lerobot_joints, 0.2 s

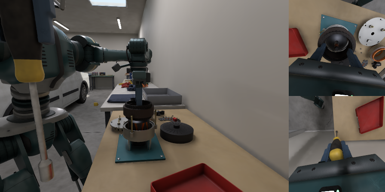R joints 117 49 -97 91 -71 103 -88, 470 -261 364, -1 1 -100, 76 66 0, 29. L joints 89 42 -88 115 -90 92 -76, 400 142 197, 0 0 -100, -51 86 0, 69. Torso joints 401. Base. Camera 648 -352 327, -40 89 -19, 91 41 0
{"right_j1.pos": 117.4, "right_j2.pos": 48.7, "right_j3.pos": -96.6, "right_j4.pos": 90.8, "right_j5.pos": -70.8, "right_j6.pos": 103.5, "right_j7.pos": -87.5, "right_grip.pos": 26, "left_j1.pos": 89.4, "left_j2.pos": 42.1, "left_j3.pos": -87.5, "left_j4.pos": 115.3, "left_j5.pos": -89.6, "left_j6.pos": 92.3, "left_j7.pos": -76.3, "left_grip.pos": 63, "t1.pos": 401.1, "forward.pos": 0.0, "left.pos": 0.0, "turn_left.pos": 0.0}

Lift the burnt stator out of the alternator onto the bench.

{"right_j1.pos": 117.4, "right_j2.pos": 48.8, "right_j3.pos": -96.5, "right_j4.pos": 90.9, "right_j5.pos": -70.8, "right_j6.pos": 103.5, "right_j7.pos": -87.5, "right_grip.pos": 0, "left_j1.pos": 95.8, "left_j2.pos": 40.9, "left_j3.pos": -84.4, "left_j4.pos": 111.6, "left_j5.pos": -82.4, "left_j6.pos": 97.4, "left_j7.pos": -76.3, "left_grip.pos": 71, "t1.pos": 401.4, "forward.pos": 0.0, "left.pos": 0.0, "turn_left.pos": 0.0}
